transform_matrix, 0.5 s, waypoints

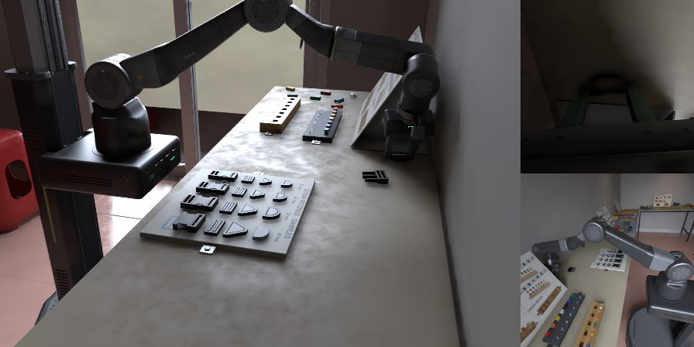R 778 82 15, -9 37 -92, -97 -25 0, 48. Base. Camera 722 -1076 457, -23 88 -41, 97 25 0
matrix: 0.229 -0.969 -0.095 0.778 -0.893 -0.248 0.375 0.082 -0.386 -0.001 -0.922 0.015; gripper: 0.048
base: 0.000 0.000 0.000

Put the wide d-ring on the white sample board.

matrix: 0.162 -0.984 -0.069 0.774 -0.906 -0.176 0.384 0.075 -0.390 0.001 -0.921 0.045; gripper: 0.037
